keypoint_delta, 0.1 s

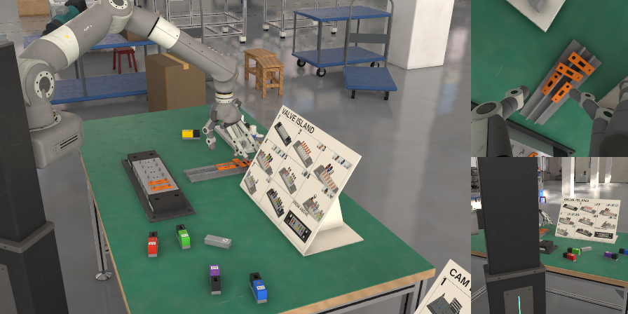R -40 736 1647, -1 100 -1, 82 0 -58, 78, tips 0 -52 176, 30 124 157, 0 50 178, -30 119 162. Base. Camera 809, 0 42 91, 100 0 0

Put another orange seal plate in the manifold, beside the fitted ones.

R543506510514500524493501485t500499500i500500500m500500500r500506494 B500500500
